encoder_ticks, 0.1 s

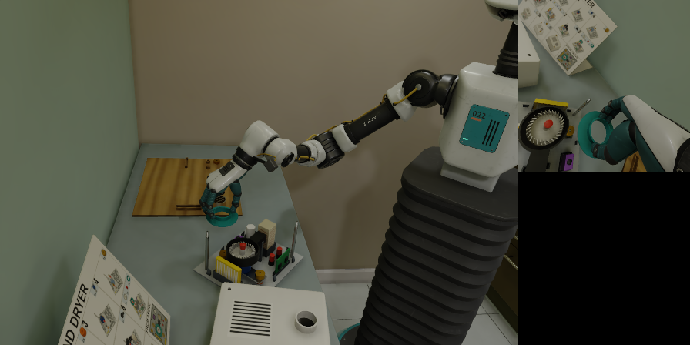R joints 16 41 98 23 -80 30, 499 -484 151, 0 -1 -100, 90 -44 0, 44, tips 15 17 124, 24 76 125, 6 75 125, -10 43 56, -22 41 51. Torso joints 433. Base. Camera 1169 96 761, -72 -51 -48, -61 79 8
2235,2512,3162,2314,1136,2384,44,15,17,124,24,76,125,6,75,125,-10,43,56,-22,41,51,433,0,0,2048

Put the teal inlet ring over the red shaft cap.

2235,2515,3156,2319,1142,2383,29,17,38,120,23,64,123,6,64,122,-10,43,56,-21,41,52,433,-10,36,2078
